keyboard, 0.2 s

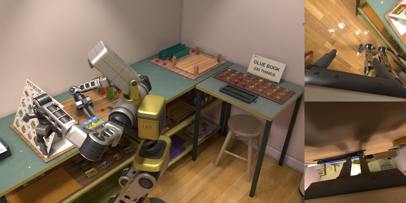R -411 1151 1646, 58 56 -59, 71 1 70, 23. L -438 856 1018, 0 100 0, 26 0 96, 110. Base. Camera 1185, -1 54 84, 100 1 0

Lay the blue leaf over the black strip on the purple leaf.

R> a8 r14 w5 i1 q1 j1 z6
